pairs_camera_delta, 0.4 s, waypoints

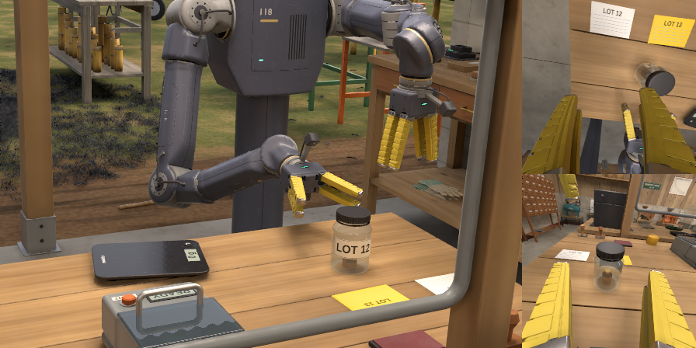R 147 66 1806, 43 44 -79, -90 9 -43, 110. L 299 -23 1776, -4 95 30, -75 16 -63, 92. Camera 693, 4 -95 -29

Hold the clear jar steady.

R: position x=+2 y=+6 z=-4 rotation rx=+0.1 ry=+0.0 rz=-0.1 | L: position x=+0 y=+0 z=+0 grip=-1
